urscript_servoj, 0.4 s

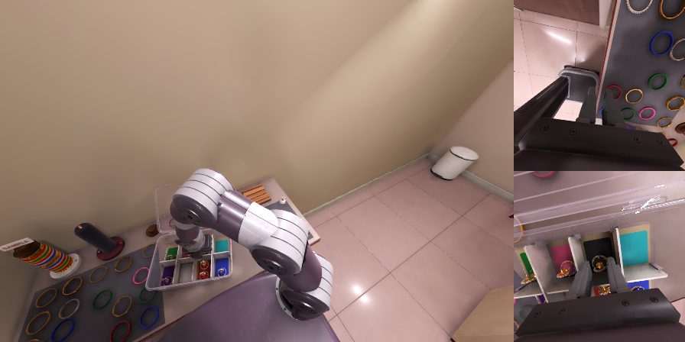R joints -41 30 27 103 -25 17 -97, 359 39 889, 14 -4 -99, -30 -95 0, 30. L joints 60 2 23 132 0 24 -150, 181 399 989, -1 -1 -100, 100 0 -1, 16. Torso joints 735. Base. Camera 15 -34 1615, 64 -32 -70, -44 -90 0
servoj([-0.7234, 0.5243, 0.4712, 1.8010, -0.4426, 0.2914, -1.6934]) # right
rq_move(172) # right
servoj([1.0479, 0.0345, 0.3935, 2.2999, -0.0001, 0.4233, -2.6169]) # left
rq_move(212) # left
set_torso([0.735])
set_base([0.000, 0.000, 0.0000])

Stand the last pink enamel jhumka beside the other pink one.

servoj([-0.7167, 0.4516, 0.4141, 1.8607, -0.3602, 0.3569, -1.7782]) # right
servoj([1.0480, 0.0335, 0.3936, 2.3010, -0.0001, 0.4227, -2.6169]) # left
set_base([0.000, 0.000, 0.0001])
